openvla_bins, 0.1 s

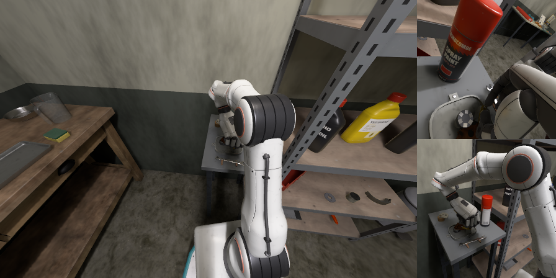R 137 30 767, 1 70 71, 51 61 -60, 2, tips 25 50 154, 25 84 157, 9 62 105, -14 57 94, -31 56 83. Base. Camera 616, 0 -71 -70

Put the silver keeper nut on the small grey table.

128 128 128 128 128 128 1 128 128 128 128 128 128 128 128 128 128 128 128 128 128 128 128 128 128
